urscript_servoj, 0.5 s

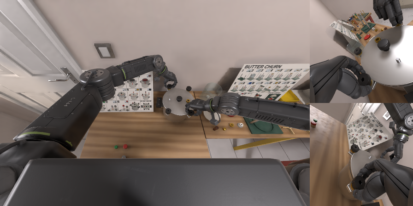R joints 81 77 -111 131 58 -33 14, 378 -206 166, 0 0 -100, 63 78 0, 28, tips 11 20 104, 20 61 105, 5 61 105, -8 34 52, -18 33 47. L joints 75 3 -91 51 107 -52 -50, 573 -98 167, 0 0 -100, -6 100 0, 28, tips 15 -20 104, 20 -61 105, 5 -60 104, -8 -34 52, -18 -33 47. Torso joints 875. Base. Head 0 58. Camera 123 -3 680, 53 0 -85, 0 -100 0
servoj([1.4095, 1.3397, -1.9455, 2.2898, 1.0151, -0.5703, 0.2444]) # right
rq_move(165) # right
set_thumb([0.011, 0.020, 0.104]) # right
set_index([0.020, 0.061, 0.105]) # right
set_middle([0.005, 0.061, 0.105]) # right
set_ring([-0.008, 0.034, 0.052]) # right
set_little([-0.018, 0.033, 0.047]) # right
servoj([1.3082, 0.0511, -1.5856, 0.8830, 1.8687, -0.9080, -0.8687]) # left
rq_move(167) # left
set_thumb([0.015, -0.020, 0.104]) # left
set_index([0.020, -0.061, 0.105]) # left
set_middle([0.005, -0.060, 0.104]) # left
set_ring([-0.008, -0.034, 0.052]) # left
set_little([-0.018, -0.033, 0.047]) # left
set_torso([0.875])
set_base([0.000, 0.000, 0.0000])
set_head([-0.0014, 1.0121])

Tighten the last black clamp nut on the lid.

servoj([1.4518, 1.1686, -1.8951, 1.9867, 1.9975, -0.8829, -1.2663]) # right
rq_move(138) # right
set_thumb([0.012, 0.015, 0.104]) # right
set_index([0.020, 0.065, 0.105]) # right
set_middle([0.005, 0.063, 0.105]) # right
set_ring([-0.008, 0.034, 0.054]) # right
set_little([-0.017, 0.033, 0.047]) # right
servoj([1.4030, 0.1288, -1.7860, 1.3105, 0.9811, -0.8094, 0.8502]) # left
rq_move(147) # left
set_thumb([0.014, -0.017, 0.103]) # left
set_index([0.019, -0.065, 0.105]) # left
set_middle([0.005, -0.063, 0.104]) # left
set_little([-0.017, -0.033, 0.048]) # left
set_torso([0.874])
